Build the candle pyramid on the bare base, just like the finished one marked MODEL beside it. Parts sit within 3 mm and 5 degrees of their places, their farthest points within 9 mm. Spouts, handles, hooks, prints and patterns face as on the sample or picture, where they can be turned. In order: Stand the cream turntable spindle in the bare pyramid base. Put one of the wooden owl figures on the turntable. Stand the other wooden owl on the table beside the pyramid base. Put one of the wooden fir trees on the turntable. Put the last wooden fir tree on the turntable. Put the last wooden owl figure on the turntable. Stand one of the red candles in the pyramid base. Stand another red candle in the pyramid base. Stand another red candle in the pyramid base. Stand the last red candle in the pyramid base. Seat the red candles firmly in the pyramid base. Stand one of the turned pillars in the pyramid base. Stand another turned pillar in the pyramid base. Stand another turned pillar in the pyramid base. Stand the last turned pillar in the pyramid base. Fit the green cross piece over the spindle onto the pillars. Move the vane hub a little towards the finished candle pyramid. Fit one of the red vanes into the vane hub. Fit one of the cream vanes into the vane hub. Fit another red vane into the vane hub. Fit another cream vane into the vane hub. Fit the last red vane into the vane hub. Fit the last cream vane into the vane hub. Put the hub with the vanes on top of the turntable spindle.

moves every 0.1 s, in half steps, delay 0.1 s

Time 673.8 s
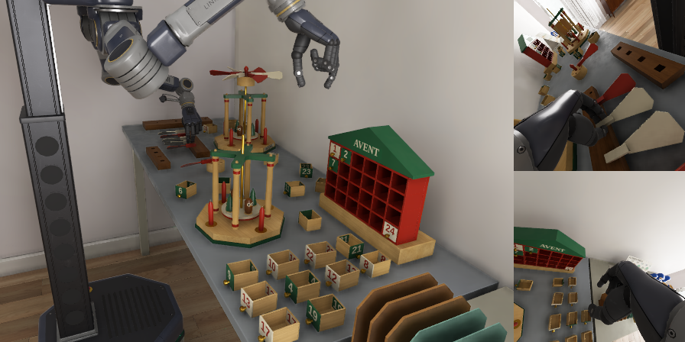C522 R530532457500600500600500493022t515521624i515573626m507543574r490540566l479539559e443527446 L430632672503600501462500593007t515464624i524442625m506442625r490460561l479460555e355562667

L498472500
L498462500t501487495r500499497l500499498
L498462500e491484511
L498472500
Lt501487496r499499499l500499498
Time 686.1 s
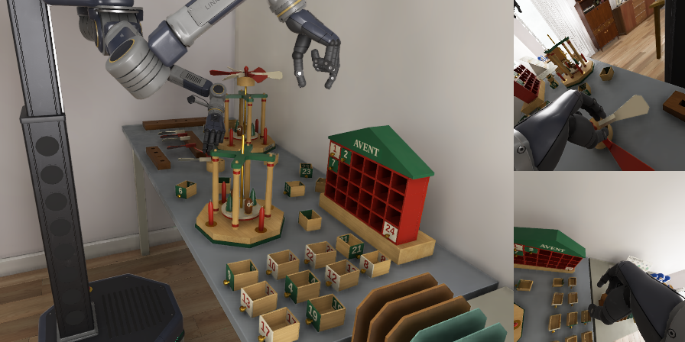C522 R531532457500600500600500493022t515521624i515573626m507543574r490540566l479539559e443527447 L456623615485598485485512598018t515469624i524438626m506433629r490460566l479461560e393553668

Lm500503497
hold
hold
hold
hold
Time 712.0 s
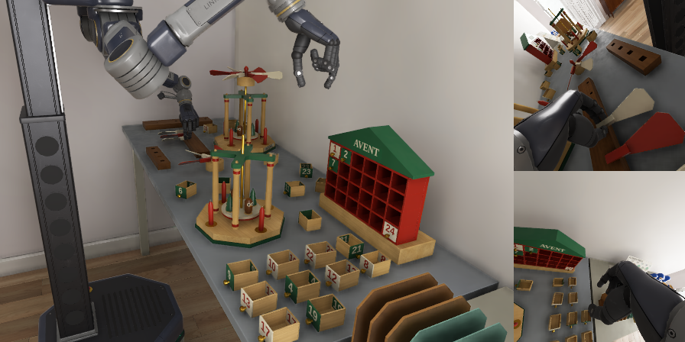C522 R530532457500600500600500493022t515521624i515573626m507543574r490540566l479539559e443527446 L425632684503600501462500593007t515465624i524443625m506443625r490459561l479460555e357550675

L498460500t501487496i498506498r500500497l500500498e487478509
L498466500e490484505
L498480500r500499497l500499498e496490504
L498494500
hold
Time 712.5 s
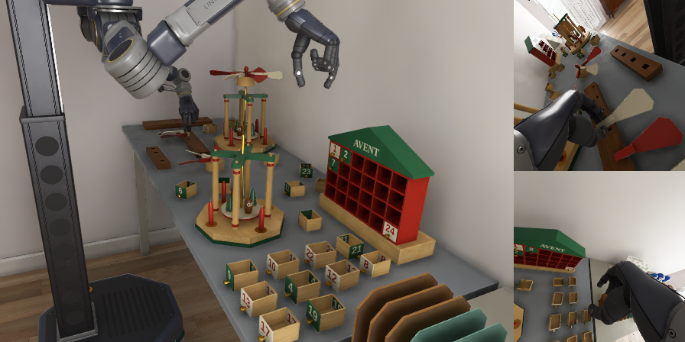C522 R530532457500600500600500493022t515521624i515573626m507543574r490540566l479539559e443527446 L424624684503600501462500593007t515465624i523443625m506443625r490459557l479460552e354546676

hold
Lr499499499l500499499
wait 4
L498484476502508502500
L498470452506514504500
L499460432508514507500
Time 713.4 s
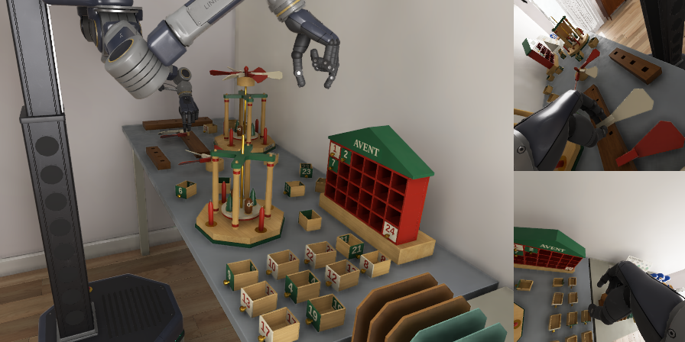C522 R530532457500600500600500493022t515521624i515573626m507543574r490540566l479539559e443527446 L425622681502600502466498594007t515465624i523443625m506443625r490458556l478458551e353545676

L504456416508508507500e489472509
L515464409506494504500e490478505
L525476412502480500500e490494499
L528486422500470498500e490506495
L529492432500466496500e492508495
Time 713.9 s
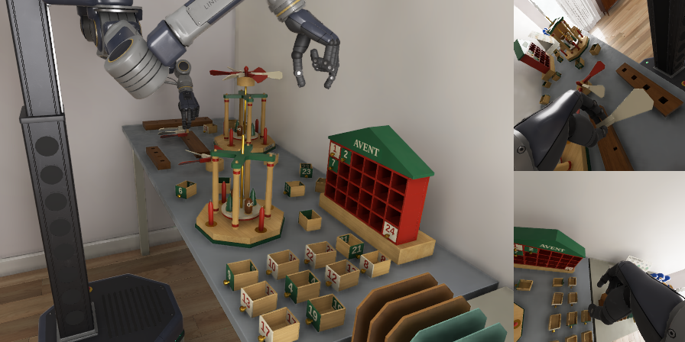C522 R530532457500600500600500493022t515521624i515573626m507543574r490540566l479539559e443527446 L429613658498600508462492592007t515465624i523443625m506443625r490458556l478458551e349540678

L529496436500464494500e496508496
L529496438500464494500e500506498
L529496436498464496500e508506501
L529496436498464496500
L529496436500464496500t500488496r500499500
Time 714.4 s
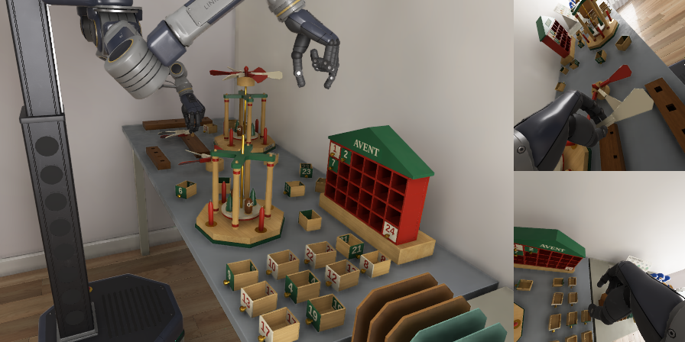C522 R530532457500600500600500493022t515521624i515573626m507543574r490540566l479539559e443527446 L437612640499600508433493574007t515465624i523443625m506443625r490458556l478458551e349542677

L529496436502464494500
L529494436502464494500
L529494436502462496500
L529496438502462496500
L531496438502464496500
